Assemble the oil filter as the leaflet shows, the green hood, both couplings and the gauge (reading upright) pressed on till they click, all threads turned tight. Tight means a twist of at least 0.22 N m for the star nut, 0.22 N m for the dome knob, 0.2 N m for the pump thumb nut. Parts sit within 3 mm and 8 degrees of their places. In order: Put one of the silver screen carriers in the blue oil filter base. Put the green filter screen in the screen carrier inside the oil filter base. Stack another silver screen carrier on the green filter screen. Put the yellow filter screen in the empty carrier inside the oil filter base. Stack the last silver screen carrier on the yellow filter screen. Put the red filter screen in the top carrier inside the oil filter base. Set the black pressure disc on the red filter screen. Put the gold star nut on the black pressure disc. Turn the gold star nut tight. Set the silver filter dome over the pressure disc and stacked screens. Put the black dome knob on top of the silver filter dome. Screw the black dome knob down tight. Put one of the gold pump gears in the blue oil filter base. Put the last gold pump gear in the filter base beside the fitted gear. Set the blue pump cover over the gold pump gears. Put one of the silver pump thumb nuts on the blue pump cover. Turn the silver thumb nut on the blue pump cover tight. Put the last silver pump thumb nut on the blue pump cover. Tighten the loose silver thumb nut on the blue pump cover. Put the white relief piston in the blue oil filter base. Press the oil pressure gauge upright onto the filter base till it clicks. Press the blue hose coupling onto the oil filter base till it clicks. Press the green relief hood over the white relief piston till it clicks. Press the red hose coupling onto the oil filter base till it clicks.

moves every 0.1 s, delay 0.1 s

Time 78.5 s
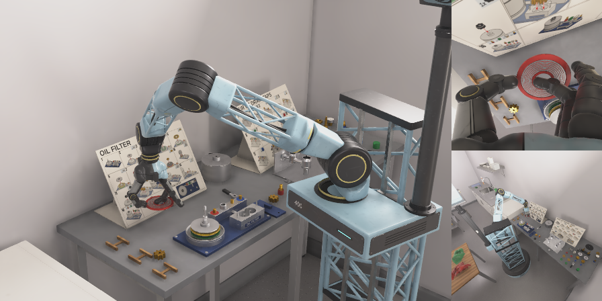C524 R434781748498600499590502544027t500472658i530594676m500522660r470602674e480642668

R451509452499494501500e495519473
R452511452500495501500
R455512455500496501500
R460512460499497501500
R469512470499498501500
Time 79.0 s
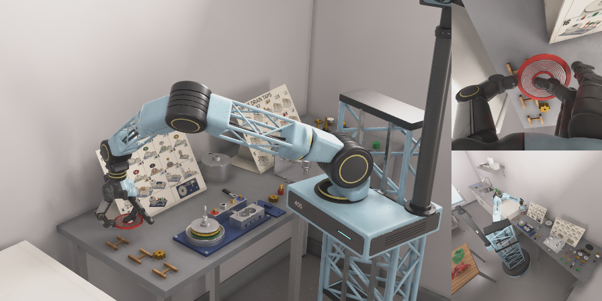C524 R410786724499600499585502552027t500472658i530594676m500522660r470602674e478652654

R478511478
R488512487500499501500
R495514494
R499512500
Re498505499
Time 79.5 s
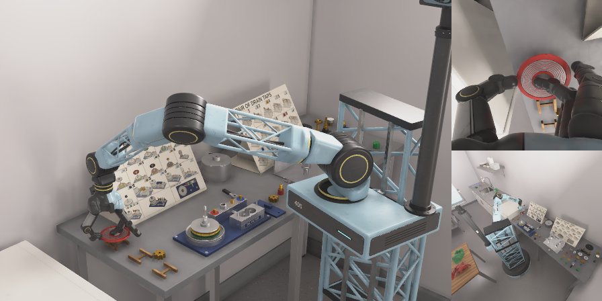C524 R402793715498600498584502554027t500472658i530594676m500522660r470602674e475660651

R501501500
hold
hold
hold
R502506501500500501500
R504512501501500502500
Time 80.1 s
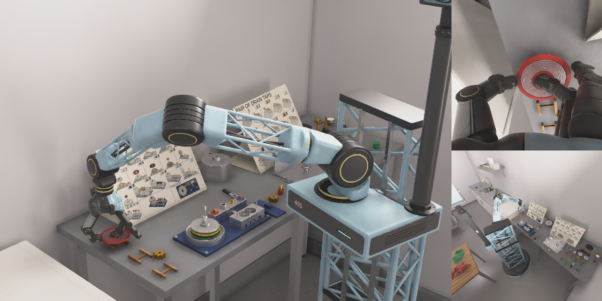C524 R402794715498600498584503554027t500472658i530594676m500522660r470602674e475661651

R504514502
R501511500
hold
hold
hold
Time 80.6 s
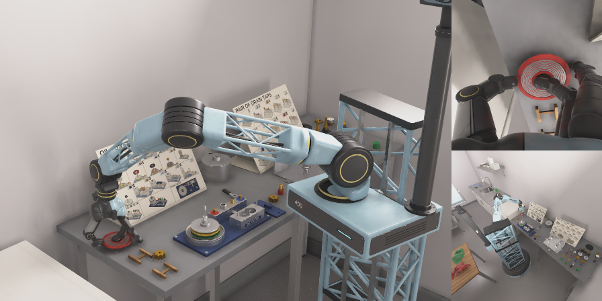C524 R403799716497600499584503554027t500472658i530595675m500522660r470603673e474663651

hold
R501503500t500504498m500494498r500501500
Rt500501500i500501500m500499500
R500503500t500499500i500501500m500501500
Ri500501500r500501499
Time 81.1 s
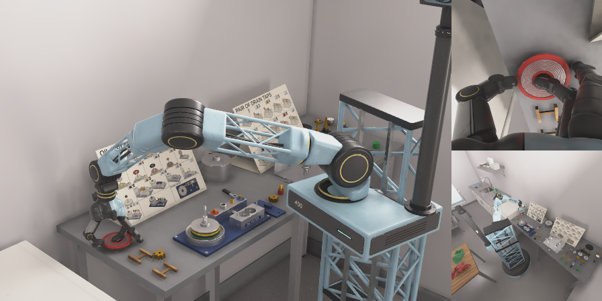C524 R403799716497600500584503554028t500471658i530595675m500522660r470604673e474663651

Rt500498500i500499500m500501500r500503498
R501501501t500498500i500501499m500502500r500503498
R501493501t500495500i500507497m500507500r500503498
R501483501t500493500i500514493m500510500r500510493
R502473501t500490505i500523487m500512503r500513491
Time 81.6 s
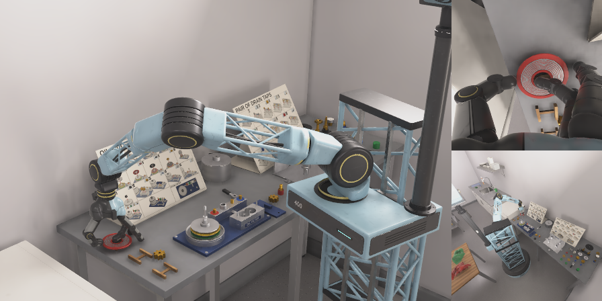C524 R403797716497600500584503554035t500469658i530599674m500526660r470607671e474663651

R504468502500499500500t500489510i500517489m500512508r500512491
R511469507500496498500t500488514i500514490m500509511r500509493
R517472512500494497500t500488514i500508493m500512515e508482501
R516481512500494497500t500488509m500511510r500505496
R512492507500496498500t500489505m500512506r500504497
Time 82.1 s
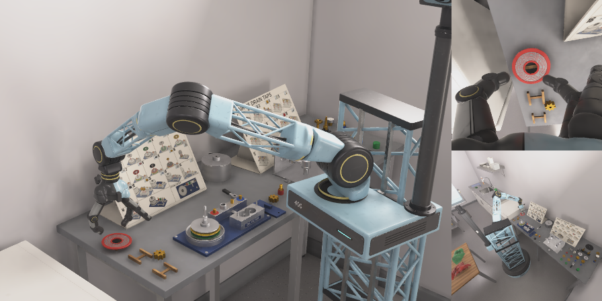C524 R408783720498600500581502559070t500452673i530622659m500545675r470622660e479652651

R505505503t500489502m500511502
R502513502501499499500t500489500i500501499m500511501
R500512500t500489499m500512500
Rt500489499m500512500
Rt500490499m500511499
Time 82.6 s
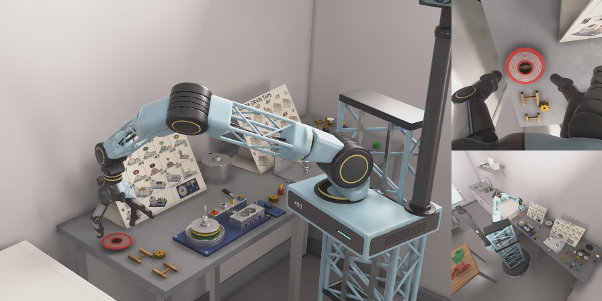C524 R410785721500600500579500561103t500435676i530624657m500561678r470624657e478653651

Rt500493500m500507500
R500500500
hold
hold
hold
R500510500499500500500
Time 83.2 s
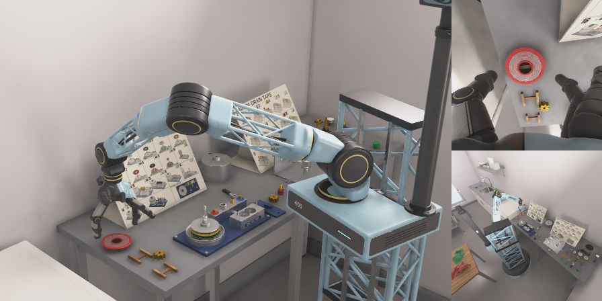C524 R410785721500600500579500561120t500427676i530625657m500570678r470624657e478653651

R500520499
R499526499
R499524499
R500518500
R501513500
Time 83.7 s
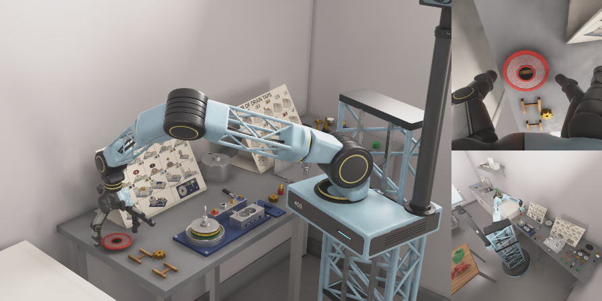C524 R410794720500600500579500561121t500427676i530625657m500570678r470624657e476658653

R500506500
hold
hold
Rt500503500m500499500
Rt500506500m500495500
hold
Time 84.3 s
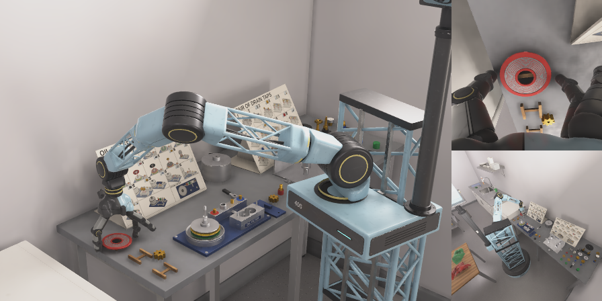C524 R410798720500600499579500561119t500428676i530625657m500570678r470624657e475660654

Rm500495500
Rm500495500
Rm500495500
Rt500502500m500495500
Rt500503500m500495500
Rt500504500m500495500
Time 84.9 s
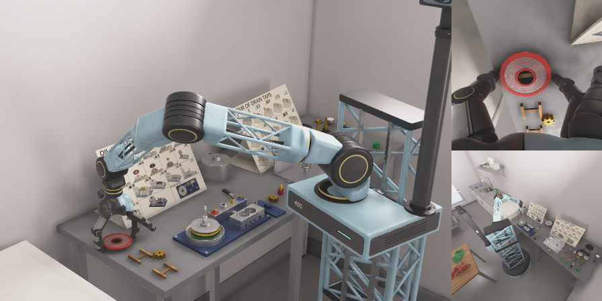C524 R410798720500600499579500561105t500433676i530625657m500561678r470624657e475660654

Rt500504500m500495500
Rt500501500m500499500
Rt500503500i500499501m500494500r500499501
Rt500507500i500494505m500488500r500493506
Rt500510501i500493506m500483500
Ri500492506r500492506
Rt500512500i500492506m500482499r500492506
R500499500i500492506r500492506
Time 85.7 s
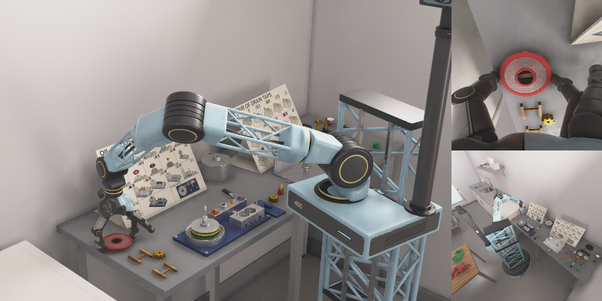C524 R410798720500600500579500561099t500435676i530618662m500557678r470618663e475660654

R500494500i500492505r500492505
R501487500i500492505r500492505
R506481502i500492505r500492505
R515477505i500492505r500492505e508482495
R528472509500501500500i500492505r500492505
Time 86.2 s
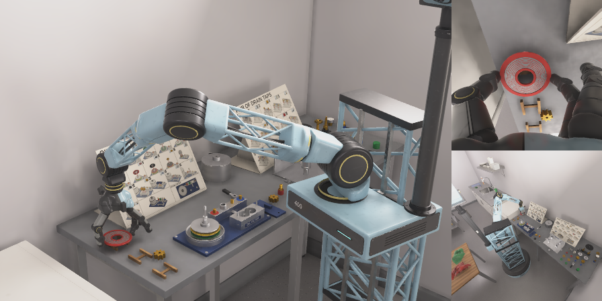C524 R411793721500600500579500561098t500436676i530607670m500557678r470606670e476656653

R540466512500502500500i500491504r500494503
R549463515
R554463515500502499500
R557466514500503499500i500498501r500497501
R559469513e526462500
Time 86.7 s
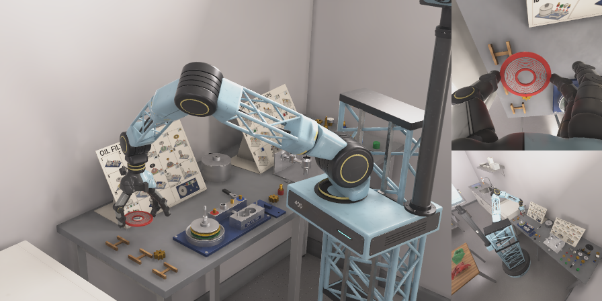C524 R431777727499600500581501559098t500436676i530595675m500558678r470598675e486637653

R562473509500502498500
R564477506500502498500
R565481502500503499500
R564484499
R557488497500502498500
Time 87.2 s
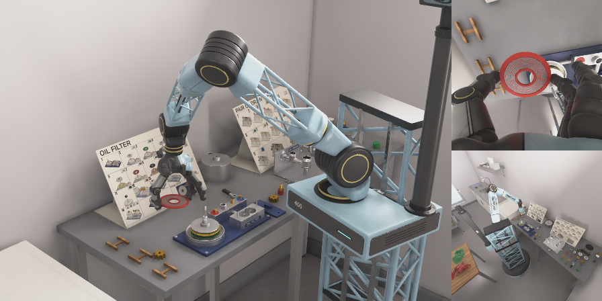C524 R463764731499600500583501556098t500436675i530595676m500557678r470595676e501616654

R548492496
R535498497e513489499
R523502497e505495500
R511509499500500499500e496503501
R504513500
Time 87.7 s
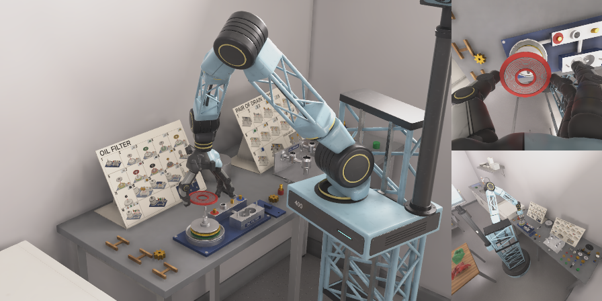C524 R485760730499600500584501554098t500436675i530594676m500557678r470595676e512606656

R500510500
R500503500
hold
hold
hold
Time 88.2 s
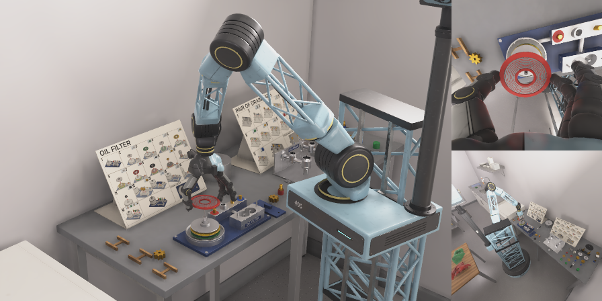C524 R486764729500600499584500554098t500436675i530594676m500557678r470595676e509608657

R500509500502500498500
R500520500504500497500
R499531499
R500536500
R501535501
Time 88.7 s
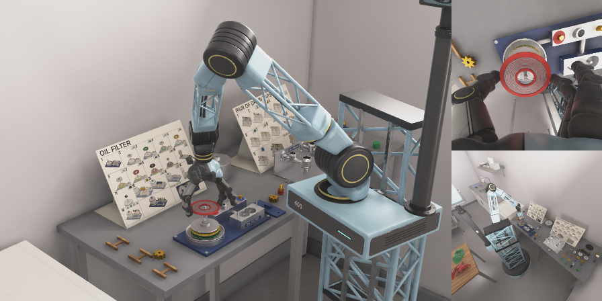C524 R486771729503600503584496554098t500436675i530594676m500557678r470595676e504614655

R500530500
R500521499
R501514500
R501507500
hold
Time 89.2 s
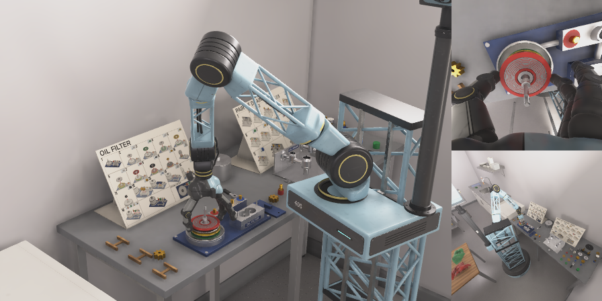C524 R486785730503600503584496554098t500436675i530594676m500557678r470595676e495621662

hold
hold
hold
R500500500t500506501m500491500
R500501500t500499500m500499500
Rm500501500
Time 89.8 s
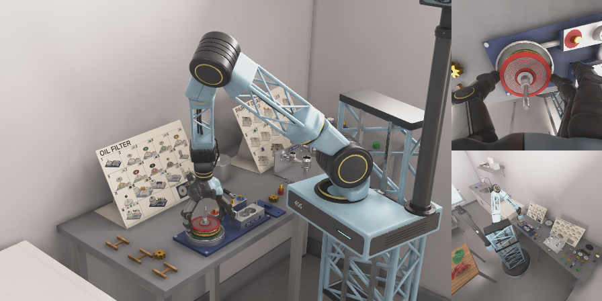C524 R486786730503600503584496554099t500435676i530594676m500558678r470595676e495621663

hold
Rt500499500m500501500
R500498499m500501500
R500492500
R500484500t500499500
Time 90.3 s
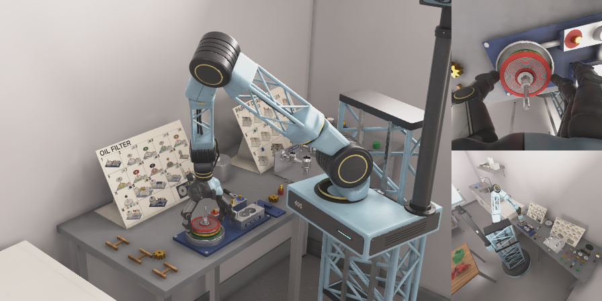C524 R486786730503600503584496554103t500433676i530594676m500560678r470595676e495621663

R500473500i500502499m500501500r500502499e515486484
R500465499t500496500i500515492m500504500r500515492
R500461500t500494500i500520489m500508500r500517491
R501462501i500520488m500507500r500516490
R500470501i500517488r500516489
